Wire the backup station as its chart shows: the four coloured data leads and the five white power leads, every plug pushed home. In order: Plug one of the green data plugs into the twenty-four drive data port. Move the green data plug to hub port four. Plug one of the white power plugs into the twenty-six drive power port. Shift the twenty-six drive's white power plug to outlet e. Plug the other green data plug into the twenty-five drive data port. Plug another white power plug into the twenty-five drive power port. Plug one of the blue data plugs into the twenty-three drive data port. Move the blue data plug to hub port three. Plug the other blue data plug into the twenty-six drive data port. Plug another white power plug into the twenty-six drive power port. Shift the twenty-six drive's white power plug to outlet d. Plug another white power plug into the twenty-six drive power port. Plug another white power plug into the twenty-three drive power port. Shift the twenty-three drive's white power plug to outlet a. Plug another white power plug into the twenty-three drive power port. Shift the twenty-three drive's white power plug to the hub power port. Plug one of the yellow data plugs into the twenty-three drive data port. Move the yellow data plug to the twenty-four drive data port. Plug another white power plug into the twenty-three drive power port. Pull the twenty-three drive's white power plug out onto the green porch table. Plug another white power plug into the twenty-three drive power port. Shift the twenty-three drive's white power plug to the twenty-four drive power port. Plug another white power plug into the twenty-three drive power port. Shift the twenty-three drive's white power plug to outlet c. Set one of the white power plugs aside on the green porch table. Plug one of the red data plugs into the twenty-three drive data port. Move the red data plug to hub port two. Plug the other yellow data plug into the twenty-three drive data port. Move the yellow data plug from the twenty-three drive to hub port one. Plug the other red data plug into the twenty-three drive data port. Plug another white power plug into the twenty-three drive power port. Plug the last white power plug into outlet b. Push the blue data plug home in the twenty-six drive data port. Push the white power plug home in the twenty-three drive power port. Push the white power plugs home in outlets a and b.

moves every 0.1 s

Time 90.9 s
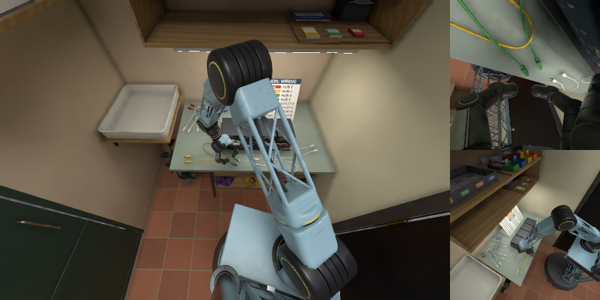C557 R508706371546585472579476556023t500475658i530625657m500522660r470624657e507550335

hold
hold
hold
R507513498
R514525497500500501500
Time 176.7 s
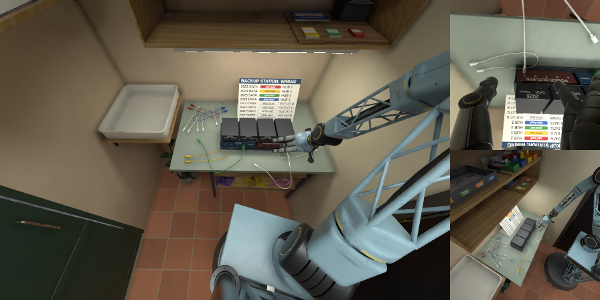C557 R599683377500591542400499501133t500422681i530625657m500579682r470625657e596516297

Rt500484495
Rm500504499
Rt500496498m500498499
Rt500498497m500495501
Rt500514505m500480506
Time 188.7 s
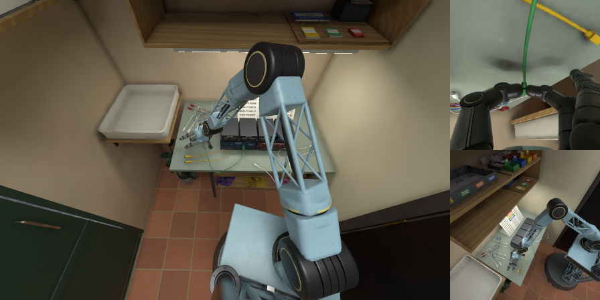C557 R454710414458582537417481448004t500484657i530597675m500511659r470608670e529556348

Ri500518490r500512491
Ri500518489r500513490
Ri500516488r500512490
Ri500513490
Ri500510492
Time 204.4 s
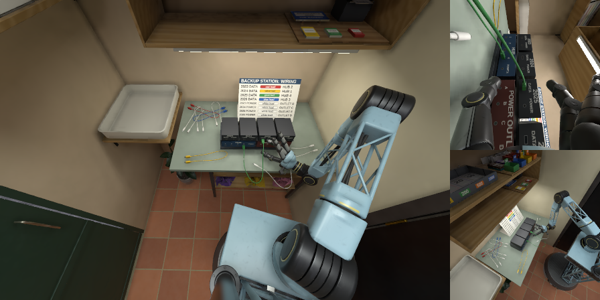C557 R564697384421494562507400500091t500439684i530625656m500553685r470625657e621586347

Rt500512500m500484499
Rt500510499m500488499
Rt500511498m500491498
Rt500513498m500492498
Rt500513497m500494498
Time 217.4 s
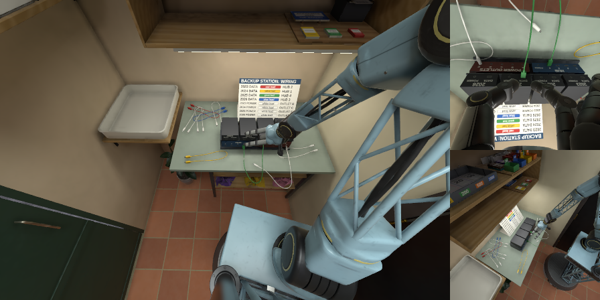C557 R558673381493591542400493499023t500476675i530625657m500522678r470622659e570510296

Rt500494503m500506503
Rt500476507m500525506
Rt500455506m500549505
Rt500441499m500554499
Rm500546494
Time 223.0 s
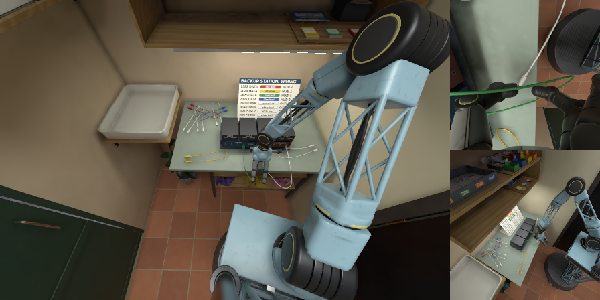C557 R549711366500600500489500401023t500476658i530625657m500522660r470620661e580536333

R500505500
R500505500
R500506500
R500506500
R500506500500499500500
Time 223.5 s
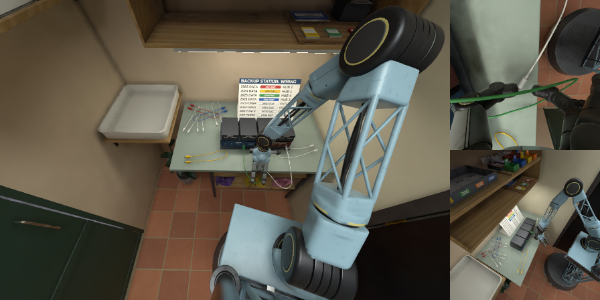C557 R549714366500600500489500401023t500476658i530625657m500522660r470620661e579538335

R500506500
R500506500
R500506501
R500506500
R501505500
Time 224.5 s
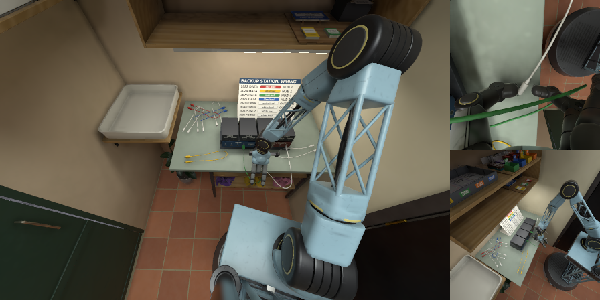C557 R549720367500600500490500400023t500476658i530625657m500522660r470620661e576542340

R500505500
R500505500
R500504500
R500504500
R500505500
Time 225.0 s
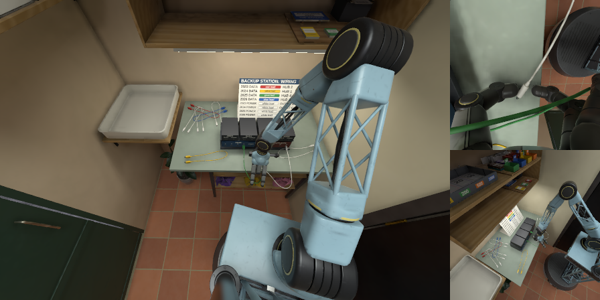C557 R549722367500600500490500400023t500476657i530625657m500522659r470620661e574543341

R500500500m500500501
hold
hold
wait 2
Rm500501501
Rt500501500m500499500
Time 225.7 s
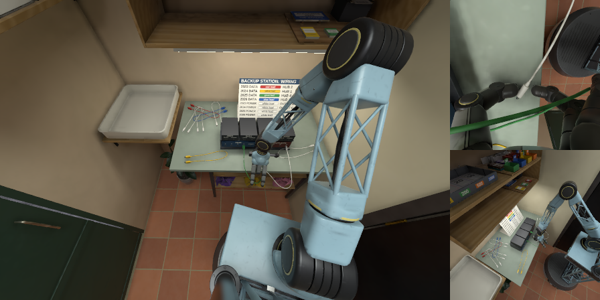C557 R549722367500600500490500400023t500476658i530625657m500522660r470620661e574543341

Rt500505500m500495500
hold
hold
Rt500503500m500495500
Rt500503500
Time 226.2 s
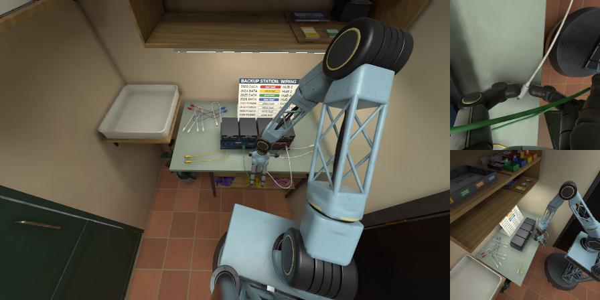C557 R549722367500600500490500400012t500481658i530625657m500516660r470620661e574543341

Rt500503500m500495500
R500501500t500501499i500499501m500496498r500504496
Rt500508495i500495505m500485491r500501499
Rt500515490i500493506m500476483r500498502
Rt500518489i500493506m500473481r500495504
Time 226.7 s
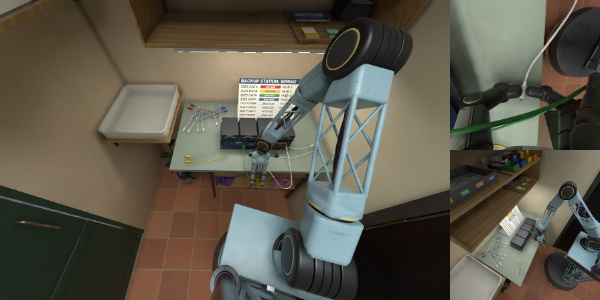C557 R549722367500600500490500400004t500484656i530620661m500511658r470617663e574543341

Rt500517490i500492506r500493505
Rt500517491i500492506m500474483r500493505
Ri500492506r500493505
Rt500517490i500492505m500473482r500493505
Rt500518490i500492505m500472481
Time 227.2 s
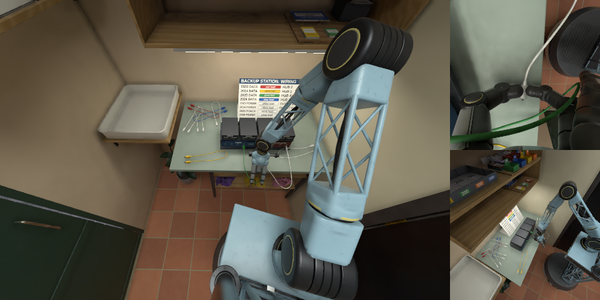C557 R549722367500600500490500400003t500485656i530608669m500511659r470608670e574543341

Ri500492505r500498501
R500499500i500492505r500501499
R500497500
R500493499
R500487500t500519488i500499500m500471479
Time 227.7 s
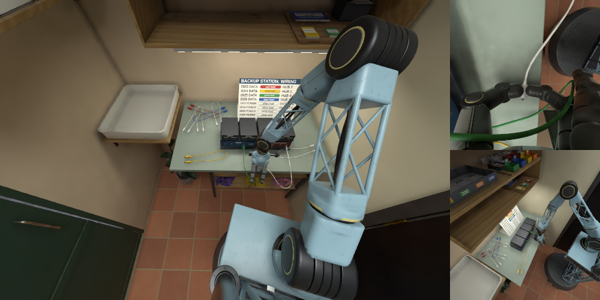C557 R549720367500600500490500400003t500485657i530600675m500511659r470603673e575542340

R500483500
R501479500
R500481500i500497501m500470479
R500488500
hold
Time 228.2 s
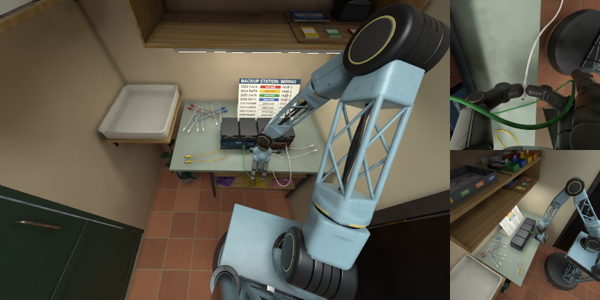C557 R549712367500600500490500400003t500485657i530597675m500511660r470603673e580537334

Ri500497501
hold
Ri500513493r500507495
Ri500518490
Ri500518489
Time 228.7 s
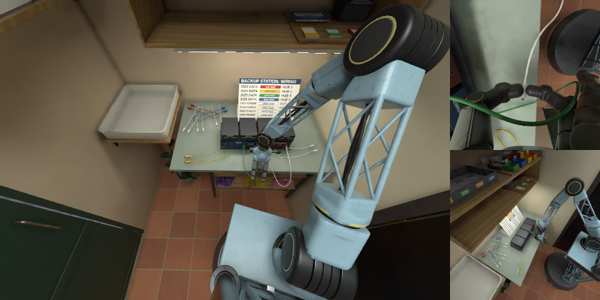C557 R549712367500600500490500400002t500485657i530609669m500511660r470604673e580537334

Ri500517488r500507495
Ri500515489
Ri500511491
Rr500507495
hold
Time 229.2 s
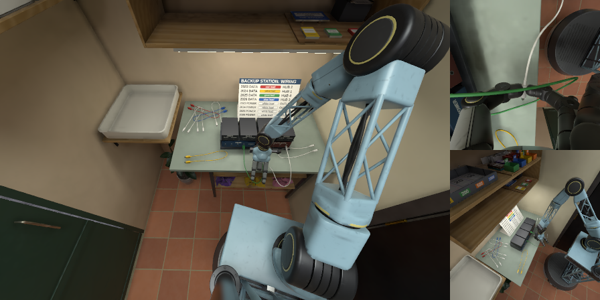C557 R549712367500600500490500400002t500485657i530624658m500511660r470604673e580537334

hold
hold
hold
R500498500
R498492500
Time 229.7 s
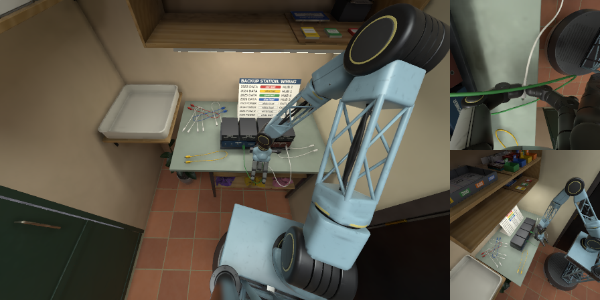C557 R549712367500600500490500400002t500485657i530624658m500511660r470605672e580537334

R496484500
R494475500
R494469500
R494463502499503499500
R495459504498506497500
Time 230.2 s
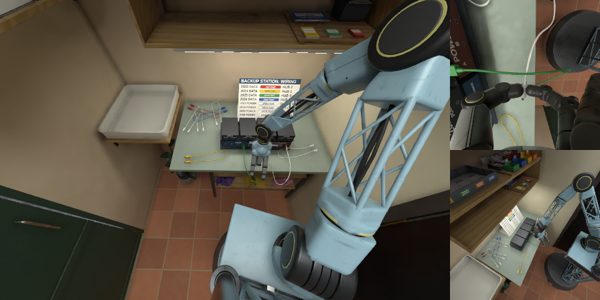C557 R546699367501600500489500401002t500485657i530624658m500511660r470605672e583529324

R497457508498509495500
R500457510498512494500
R504457512498515494500
R506457511499516496500
R507460510501516499500
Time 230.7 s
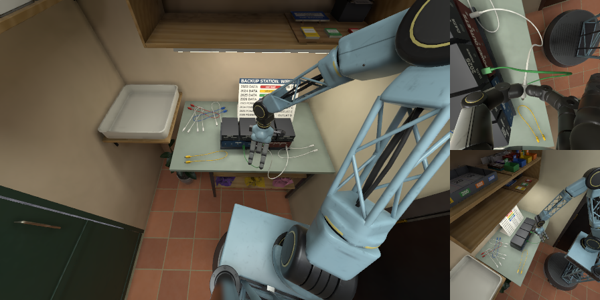C557 R547675372509600497465500406002t500485658i530624658m500511660r470605672e579519311

R507463507502515502500
R506468506502514504500
R506473505502512505500
R505478504502509505500
R504483503502507504500
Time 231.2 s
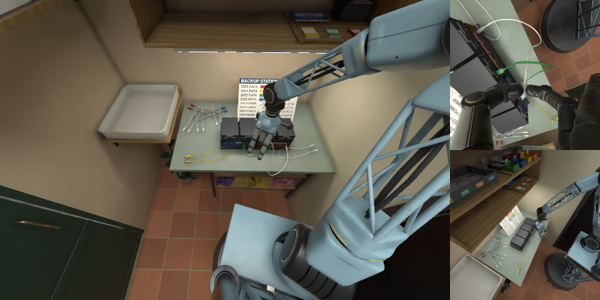C557 R549660375502600500446501416002t500485658i530624658m500511660r470605672e580512298

R502490503501504503500
hold
hold
hold
hold
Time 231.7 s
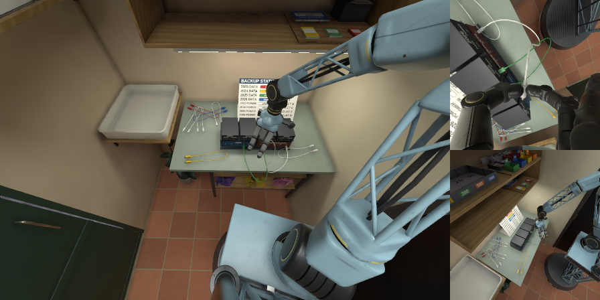C557 R550659375500600500444500417002t500485658i530624658m500511660r470605672e581511296

hold
hold
R505506500498503501500
R509513501496506503500
R512518503494510506500
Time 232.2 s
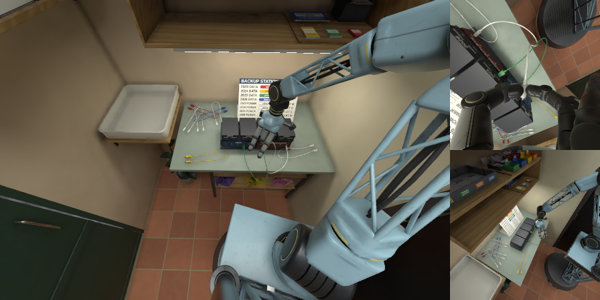C557 R552662375497600496439495421002t500485658i530624658m500511660r470605672e583513299

R513520504492514509500
R515522505490519512500
R517526506490522513500
R519529506490524513500
R519530504492524513500
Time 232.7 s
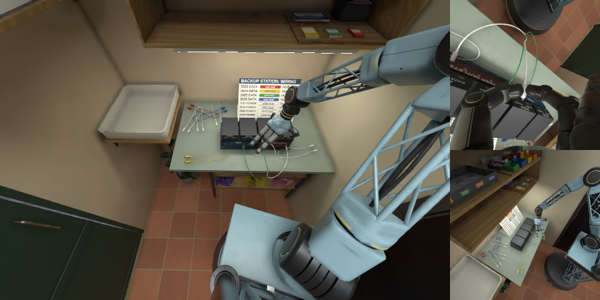C557 R559675378473595485419469450002t500485658i530624658m500511660r470605672e601525310

R520531504494525512500
R522532504496526511500
R520531506498525509500
R517528507500523508500
R511524511501519506500
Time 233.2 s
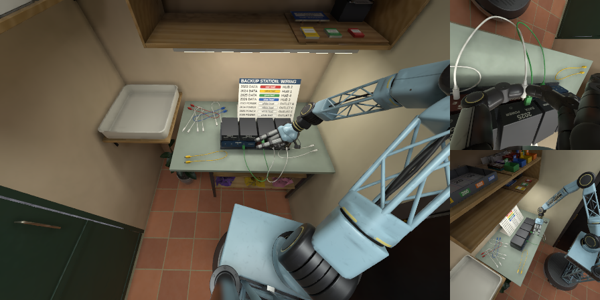C557 R568690381453588496413453489002t500485658i530624658m500511660r470605672e621539313

R507520514502515504500
R503517517501508502500
R501513517501503501500
R500508511e498507510
Re496500504
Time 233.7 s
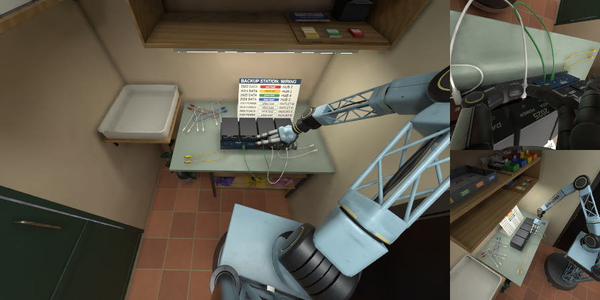C557 R569697388450586502414450498002t500485658i530624658m500511660r470605672e626548317

hold
hold
hold
hold
R499500508499498499500
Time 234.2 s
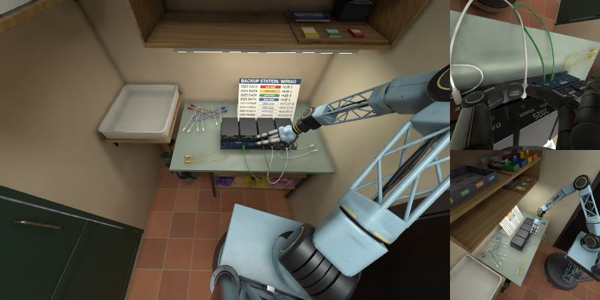C557 R570697389450587502413450497002t500485658i530624658m500511660r470605672e625547318

R498500514497496499500
R498501512
hold
hold
Ri500503497r500507495
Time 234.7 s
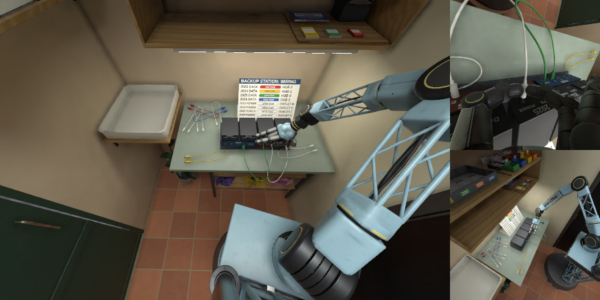C557 R569697392451587498413451496002t500485658i530624658m500511660r470605672e623549322

R499500501
hold
Rr500507495
Rr500507495
Rr500507495
R500500501499500501500
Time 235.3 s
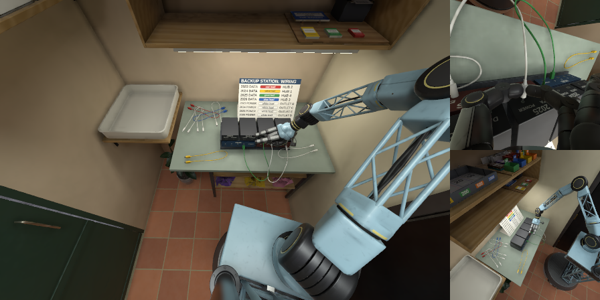C557 R569697392451587498413451496002t500485658i530624658m500511660r470610669e623549322

R500500502
R500500504499500501500
R500500505
R500500506
R500500506
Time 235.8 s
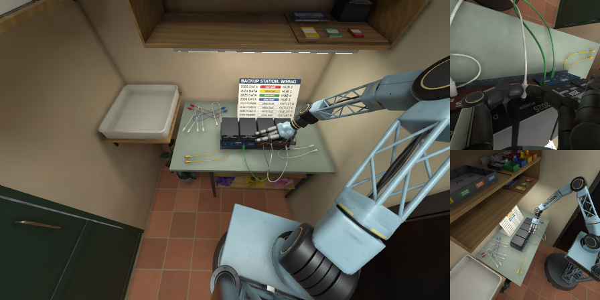C557 R569697394450586497414450496002t500485657i530624658m500511660r470611668e623550323

R500500506
R500500507
R500500508
R500500509
R500500509
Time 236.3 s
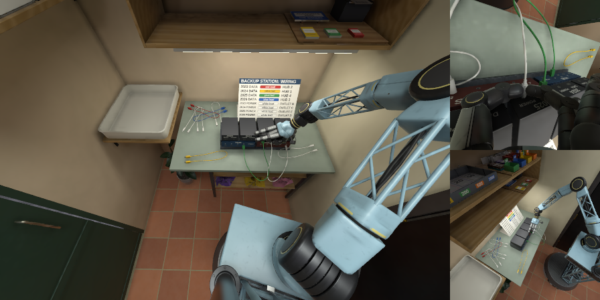C557 R569697396450586497414450496002t500485657i530624658m500511660r470611668e623551324

R500500508
R500500508
hold
R500500506
R500500504
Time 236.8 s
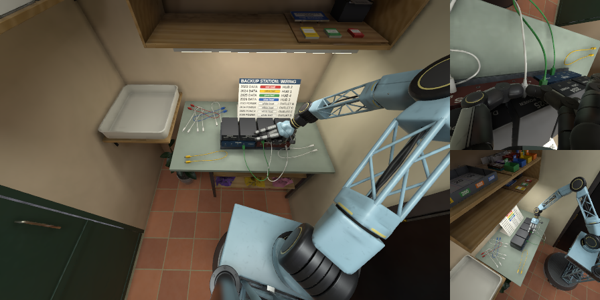C557 R569697396450586498414450497002t500485657i530624658m500511660r470611668e623551324

R500500502
R500500501
hold
hold
R500500501t500513492i500502498m500479487r500505497
Rt500503499i500501499m500494498r500501499
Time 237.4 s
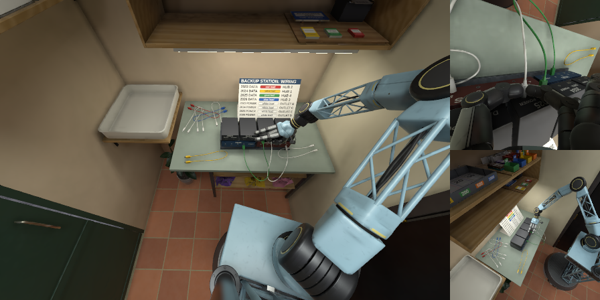C557 R569697396450586498414450497002t500485657i530624658m500511660r470612668e623551323

R500500500t500499500i500501500m500499500r500499500
Rm500501500r500497502
R501498500t500499499i500501499r500499501
R502496499t500499499i500499501m500501499
R505491498t500496499i500497503m500503499
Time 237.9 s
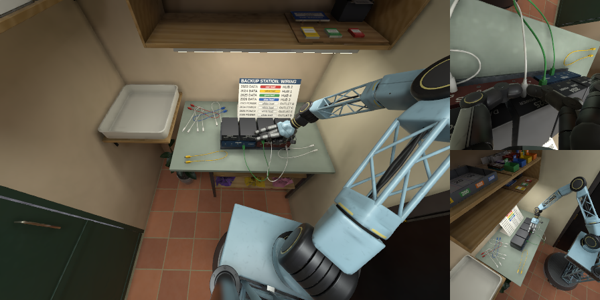C557 R569696396450586498414450497006t500483658i530624657m500512660r470612668e623550323

R508486497t500492500i500500501m500508499r500505496
R511480495t500491500i500502499m500509500r500509493
R513476494t500495501r500510492
R512473495r500509493
R509473496
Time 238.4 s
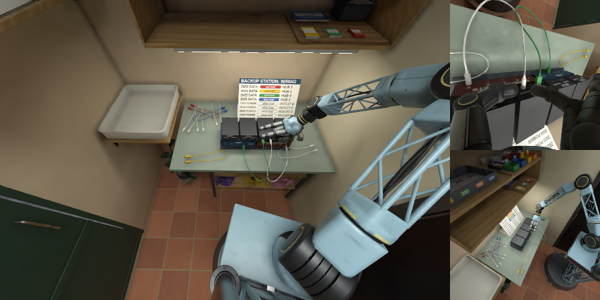C557 R575686393450586498414450496023t500476658i530624658m500521660r470621660e623544316

R505472498r500503497
R503472498r500502498
R502476499r500503497
R501483500r500504496
R501492500
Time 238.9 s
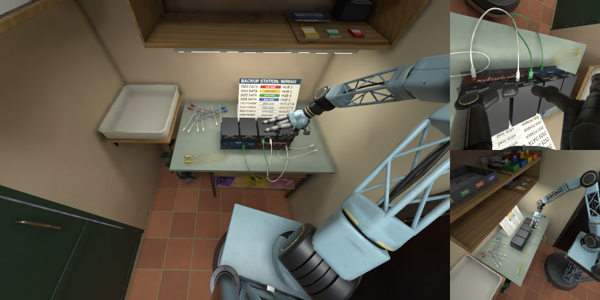C557 R577674393450587498414450496023t500476658i530624657m500522660r470621660e621536309

R500497500r500504496
Rr500503497
hold
R498500500
R489495502500500499500r500503497
R478488503501500497500
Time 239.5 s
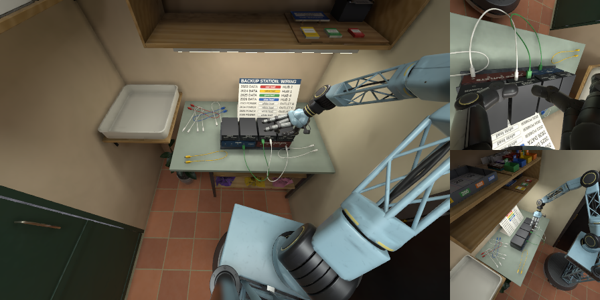C557 R575672393450587497414450496023t500476658i530624657m500522660r470620661e619536309

R466481504503502491500
R458476503506503485500r500503497e448463490
R451472503508504482500e444461484
R448470504510504481500r500503497e446466481
R448471507510504482500r500503497e449473484
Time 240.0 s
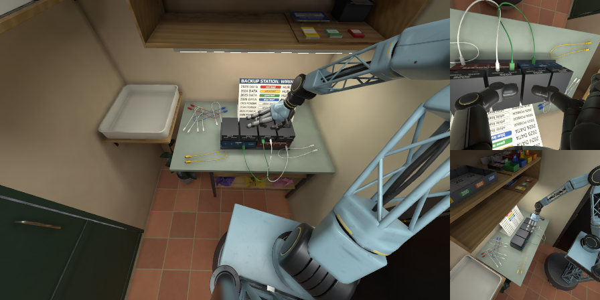C557 R554661395472596509404473497023t500476658i530624657m500522660r470618663e596520304

R449475511510504483500r500506494e452480491
R453481515510504486500e457487499
R458486519510504488500e462493505
R462491522510505490500e468499511
R464494525510506491500e472504516
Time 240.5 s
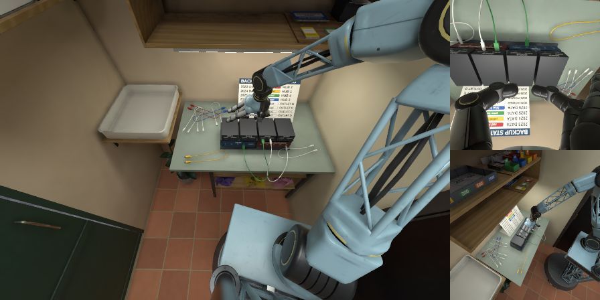C557 R532651403497596527400496502023t500476658i530624657m500522660r470619662e576514304

R465498527509506492500e478509521
R468500527509506494500e483512525
R469501528509507495500e479513525
R468502529509508496500e471513525
R465504531509509496500
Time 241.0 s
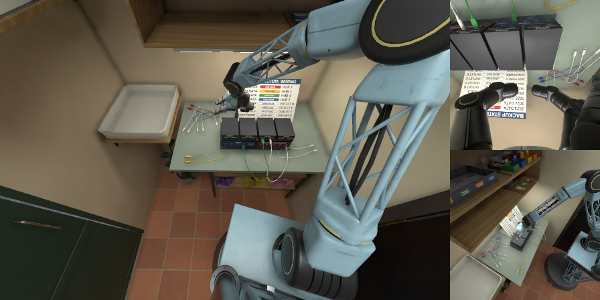C557 R514650418511591540401505515023t500476658i530624657m500522660r470619662e564520316

R463507537509510498500
R463511543510512499500
R467519548510514500500
R471526551509515501500
R480533553508516502500e468546542
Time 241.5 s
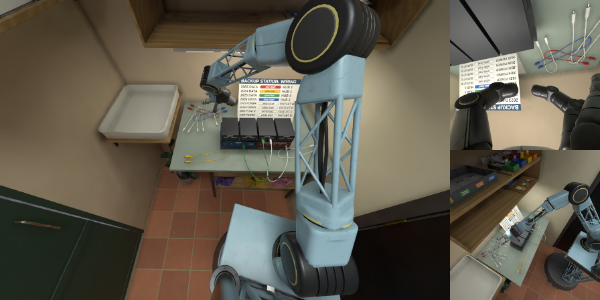C557 R497657440522584550407502537023t500476658i530624657m500522660r470619662e545534333

R489538554508516503500e472550541
R496542553508517504500e475552538
R499543550507518505500
R502544548506519506500e471555529
R505545547505520507500e461556522
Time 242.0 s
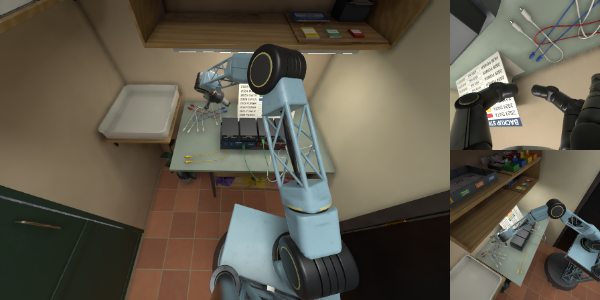C557 R493676466531581550424490564023t500476658i530624657m500522660r470619662e531561352

R504546543504519507500e457558517
R504545537502517506500e459560514
R504545528502513505500e468556512
R503543517e478544508
R503540507501502501500e489533506
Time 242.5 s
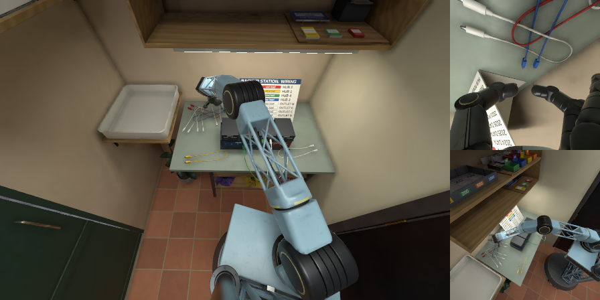C557 R493698482535583544444481581023t500476658i530624657m500522660r470619662e513589359

R504533501e495523505
R503524500e498515503
R501512499e498507502
Re500501501
hold
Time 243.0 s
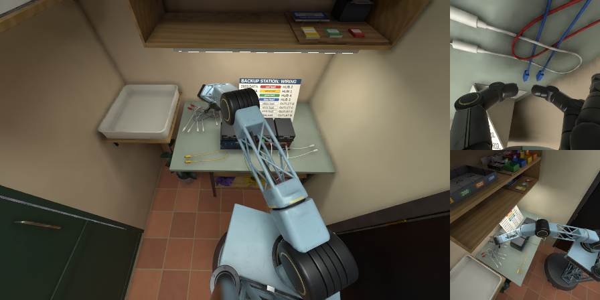C557 R494708483536583544444481581023t500476658i530624657m500522660r470619662e512596361

hold
hold
hold
R507510514500497500500
R513518525501494500500
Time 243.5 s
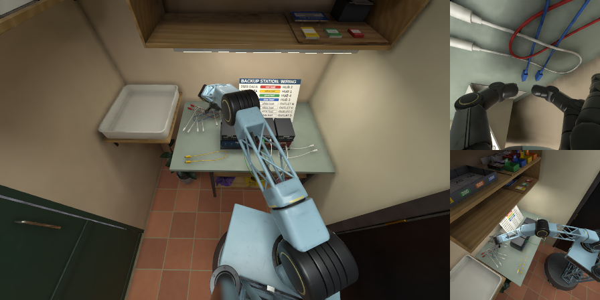C557 R495710487535582545442481579023t500476658i530624657m500522660r470619662e513598362

R513518521500495499500
hold
R499498500501499500500
hold
hold
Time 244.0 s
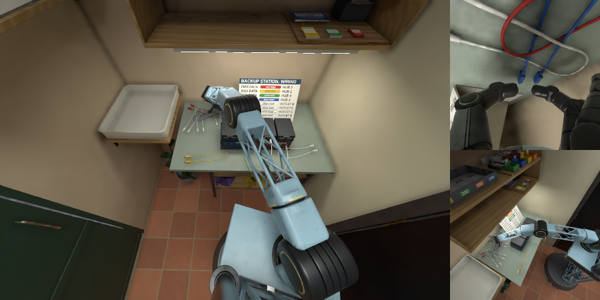C557 R497714490533582546439481577023t500476658i530624657m500522660r470619662e515605363

hold
hold
R500501500
R500504500
R500506500500500501500
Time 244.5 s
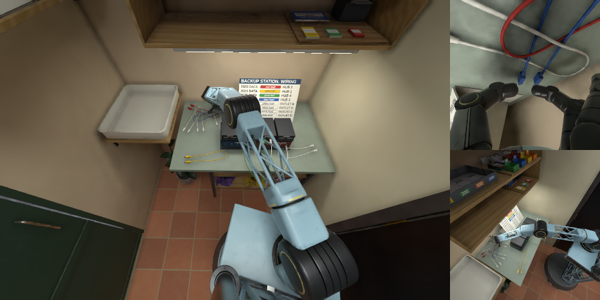C557 R497714490533582546439481577023t500476658i530624657m500522660r470619662e515605363

R500506500
R500505500
R500505500
R500505500
R500504500
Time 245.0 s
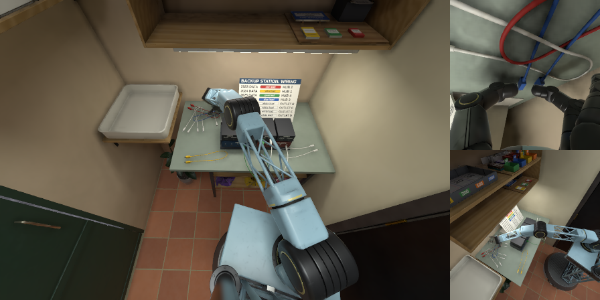C557 R497717490533582546440481577023t500476658i530624657m500522660r470619662e515607364

R500504500
R500504500
R501505499
R500505499
R500505499
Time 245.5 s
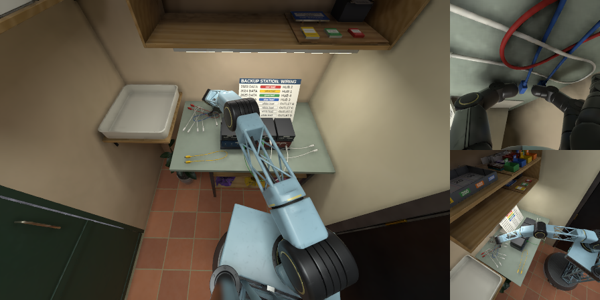C557 R497719490533582547440480577023t500476658i530624657m500522660r470619662e515609364

R500505500
R500500500
hold
hold
hold
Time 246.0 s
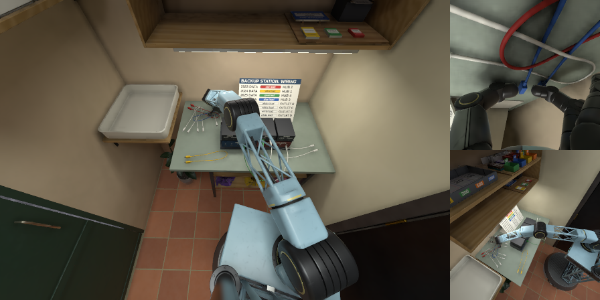C557 R497719490533582546439480577023t500476658i530624657m500522660r470619662e515609364

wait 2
R499499499
R498498499
R497499499
R497500499
hold
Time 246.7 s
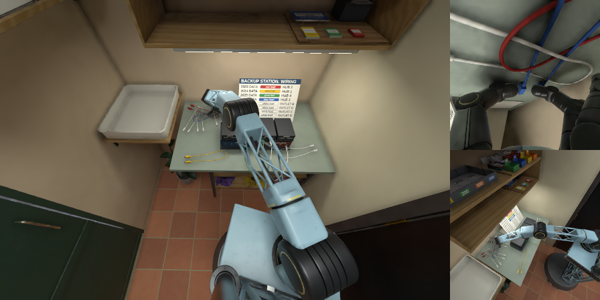C557 R496719490533582546439481577023t500476658i530624657m500522660r470619662e514609364

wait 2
Rt500502500m500499500
Rt500505500m500495500
hold
Rt500504500m500495500
Rt500504500m500495500
